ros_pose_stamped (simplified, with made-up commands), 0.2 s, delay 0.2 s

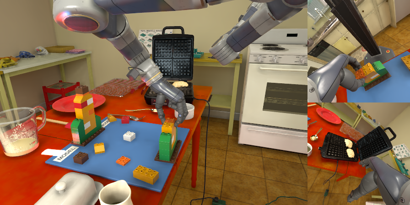R 397 -502 239, 0 0 -100, 100 -1 0, 96, tips 15 -12 123, 21 106 124, 4 106 125, -13 107 122, -28 104 102. L 352 57 108, 0 0 -100, 93 36 0, 25, tips 15 -26 124, 24 -66 125, 8 -66 125, -10 -43 56, -22 -41 51. Base. Camera -2 584 414, 58 -73 -35, -79 -62 -2
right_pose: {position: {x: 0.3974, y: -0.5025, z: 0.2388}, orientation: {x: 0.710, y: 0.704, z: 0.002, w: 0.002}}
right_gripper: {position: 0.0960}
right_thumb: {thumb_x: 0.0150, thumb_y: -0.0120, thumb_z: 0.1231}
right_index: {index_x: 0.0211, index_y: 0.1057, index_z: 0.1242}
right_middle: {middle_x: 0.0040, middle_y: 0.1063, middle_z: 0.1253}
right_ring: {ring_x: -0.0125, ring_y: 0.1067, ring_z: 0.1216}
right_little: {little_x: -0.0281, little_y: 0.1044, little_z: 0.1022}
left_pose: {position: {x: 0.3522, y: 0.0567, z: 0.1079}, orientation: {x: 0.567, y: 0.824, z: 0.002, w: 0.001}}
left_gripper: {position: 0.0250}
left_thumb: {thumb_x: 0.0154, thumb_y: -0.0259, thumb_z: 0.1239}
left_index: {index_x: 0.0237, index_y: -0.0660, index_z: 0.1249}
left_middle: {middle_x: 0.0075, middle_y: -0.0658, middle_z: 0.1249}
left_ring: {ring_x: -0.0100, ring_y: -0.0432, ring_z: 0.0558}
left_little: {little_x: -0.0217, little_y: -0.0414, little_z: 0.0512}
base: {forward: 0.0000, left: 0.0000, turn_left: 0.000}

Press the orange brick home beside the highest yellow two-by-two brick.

right_pose: {position: {x: 0.3974, y: -0.5023, z: 0.2388}, orientation: {x: 0.710, y: 0.704, z: 0.002, w: 0.001}}
right_thumb: {thumb_x: 0.0149, thumb_y: -0.0120, thumb_z: 0.1231}
left_pose: {position: {x: 0.3527, y: 0.0570, z: 0.0970}, orientation: {x: 0.567, y: 0.824, z: 0.003, w: 0.001}}
left_gripper: {position: 0.0104}
left_thumb: {thumb_x: 0.0202, thumb_y: -0.0663, thumb_z: 0.1048}
left_index: {index_x: 0.0210, index_y: -0.0444, index_z: 0.1170}
left_middle: {middle_x: 0.0053, middle_y: -0.0444, middle_z: 0.1148}
left_ring: {ring_x: -0.0103, ring_y: -0.0427, ring_z: 0.0558}
left_little: {little_x: -0.0210, little_y: -0.0405, little_z: 0.0521}
